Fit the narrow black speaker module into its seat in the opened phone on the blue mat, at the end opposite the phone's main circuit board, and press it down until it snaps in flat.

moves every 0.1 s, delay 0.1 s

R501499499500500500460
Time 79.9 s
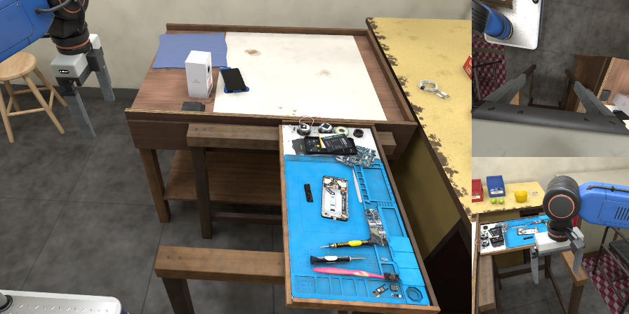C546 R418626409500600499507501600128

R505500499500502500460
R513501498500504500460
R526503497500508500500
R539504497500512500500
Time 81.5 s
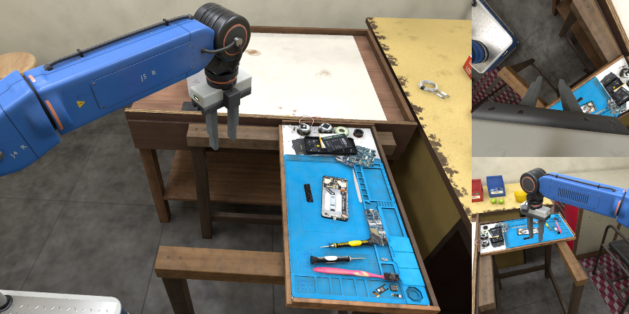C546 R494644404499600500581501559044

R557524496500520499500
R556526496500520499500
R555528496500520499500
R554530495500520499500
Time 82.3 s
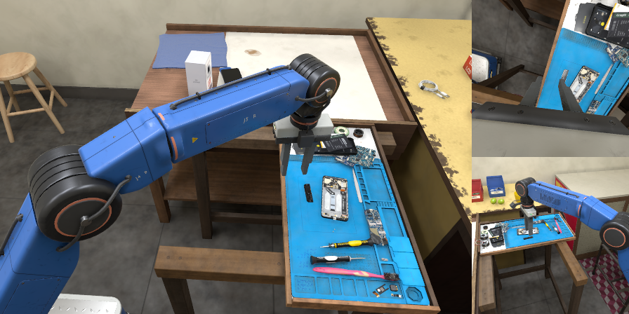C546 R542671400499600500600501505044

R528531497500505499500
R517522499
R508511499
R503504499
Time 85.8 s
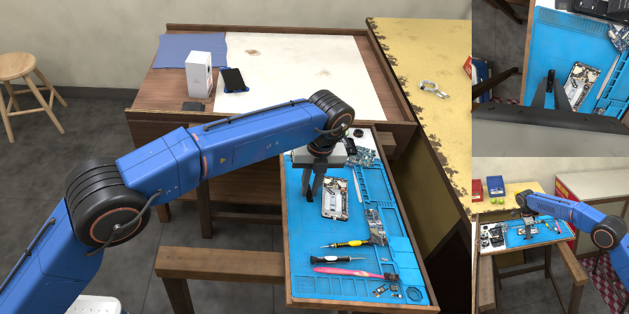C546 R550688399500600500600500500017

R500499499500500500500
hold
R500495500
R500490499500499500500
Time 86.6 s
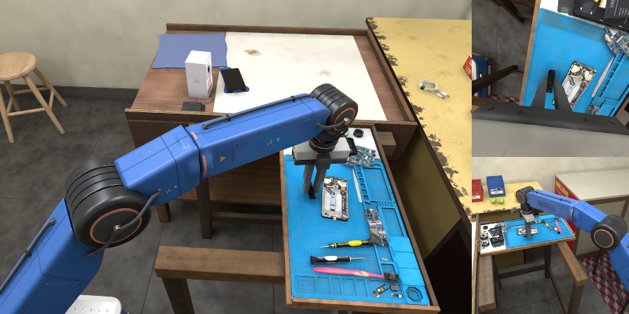C546 R551682398500600500599500511017

R512493484500469500500
R512496483500467500500
R512499482500467500500
R512501482500467500500
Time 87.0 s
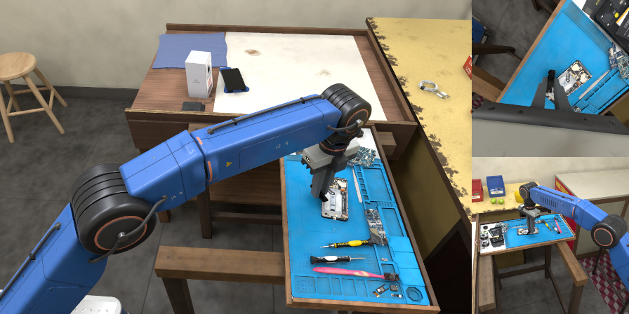C546 R556680392500600500588500548017

R513503483499467500500
R513504483499467500500
R512505483500468500500
R511505484500471500500
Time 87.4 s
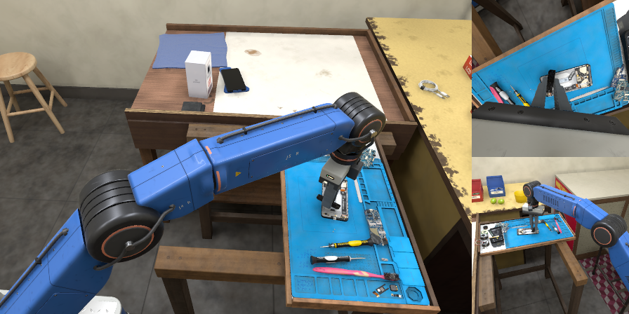C546 R562681384500600500550500587017

R508505488500477500500
R506505491500485500500
R503502495500492499500
hold
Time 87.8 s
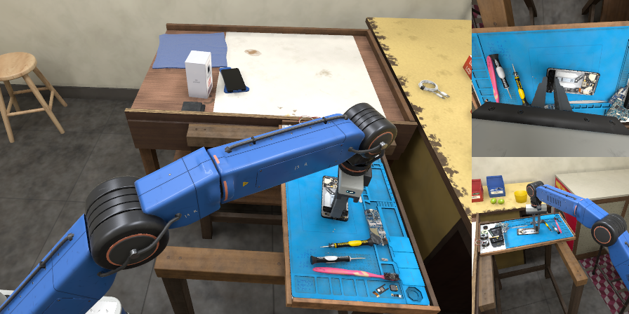C546 R565684380500600500522500597017

hold
hold
hold
R499502500
R499506500
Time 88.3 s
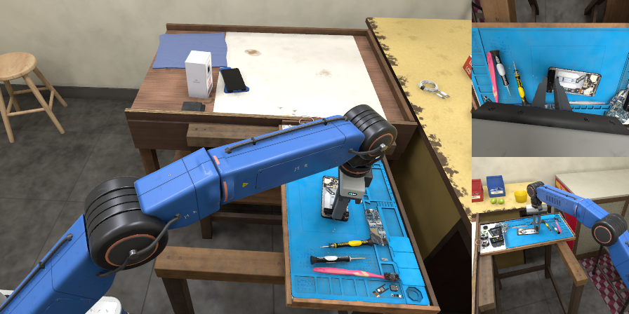C546 R565684380500600500521500598017

R500506500
R500505499
R500503499
R500502499
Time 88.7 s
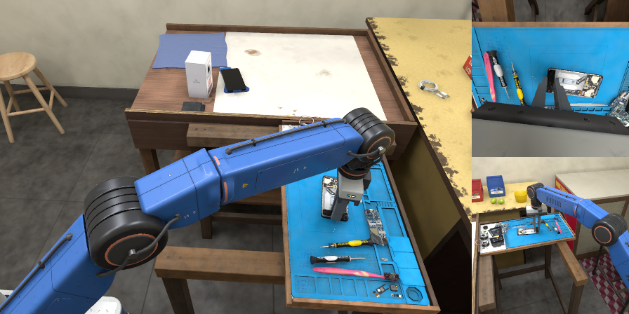C546 R565686380500600500521500598017

hold
hold
R500500499500500500506
hold
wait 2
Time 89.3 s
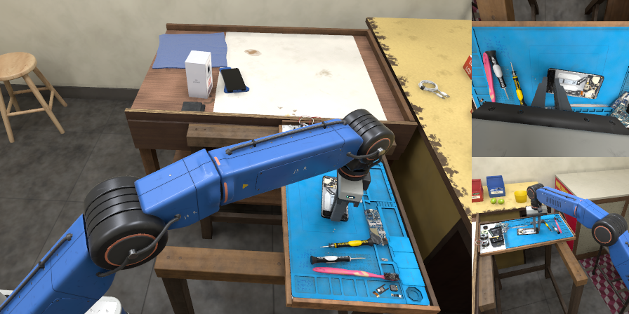C546 R565687380500600500521500598019

hold
hold
R499498500
R499495500
R500493499
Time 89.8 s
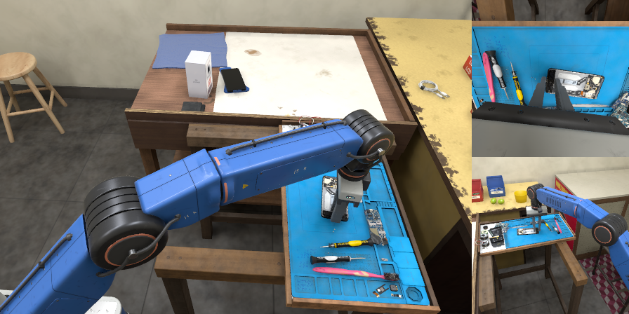C546 R565687380500600500521500598023

R500495499
R500498499
hold
hold
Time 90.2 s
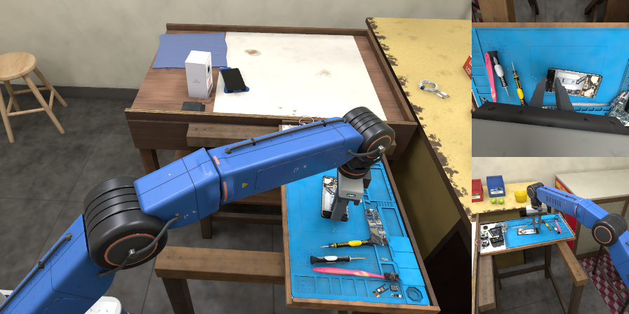C546 R565685380500600500521500598023

R500499499500500500477
hold
hold
hold
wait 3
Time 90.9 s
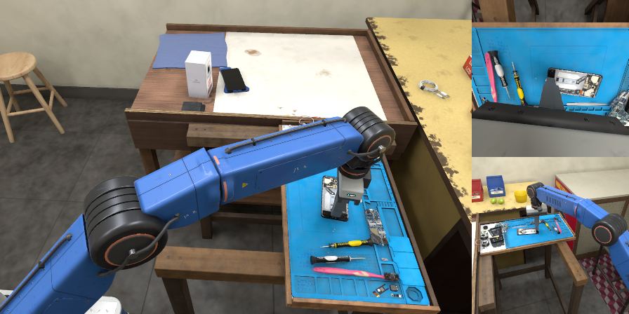C546 R565685380500600500521500598000

R500501500
R500503500
R500504499
R499504499
R499505499
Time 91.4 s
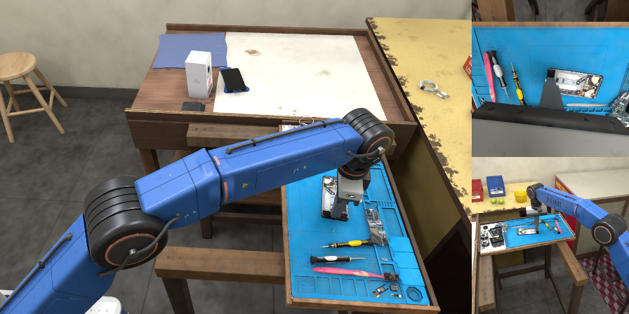C546 R565686380500600500521500598000

R500507499
hold
R500506499500500501500
hold
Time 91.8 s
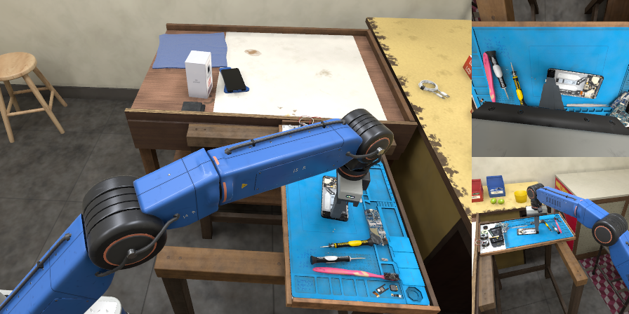C546 R565686380501600500521500598000

hold
R500500499500500500540
R500492499500500500540
R500478499500500500540
R500467499500500500540
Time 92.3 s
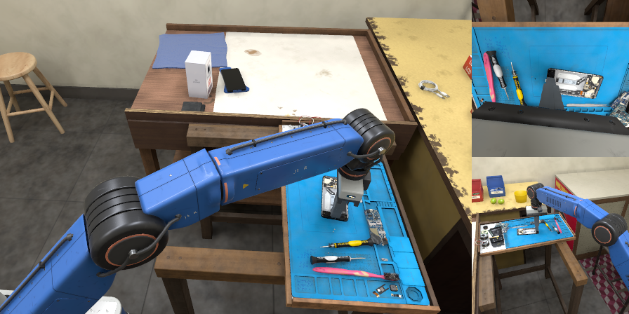C546 R565686380500600500521500598000

R500461499500500500540
R499461499500500500540
R499468499500500500530
R500478499
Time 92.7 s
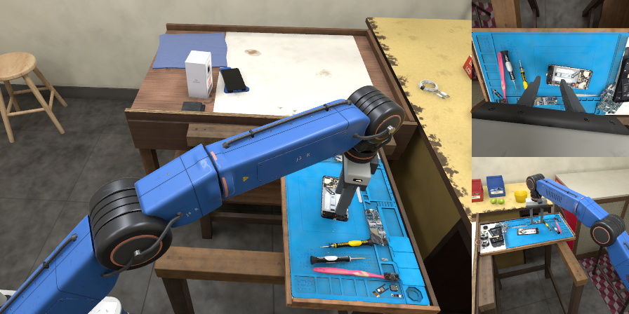C546 R565669380500600500521500598067

R500489499
hold
hold
hold
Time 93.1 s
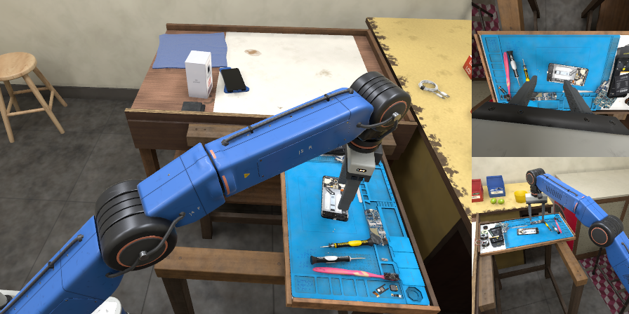C546 R565665380500600500521500598070

R500499500
hold
hold
hold
hold
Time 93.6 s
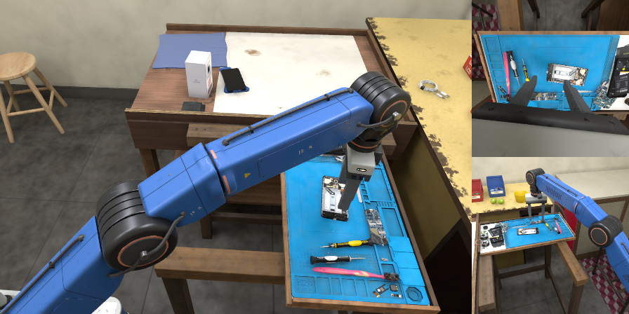C546 R565665380500600500521500598070

hold
hold
hold
hold
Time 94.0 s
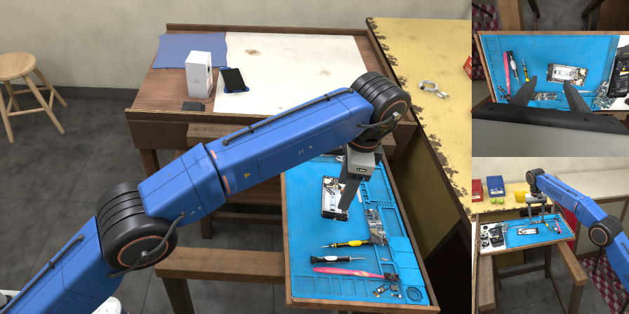C546 R565665380500600500521500598070

hold
hold
hold
hold
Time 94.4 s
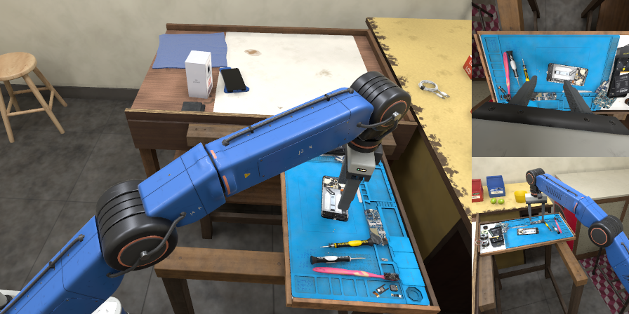C546 R565665380500600500521500598070

done
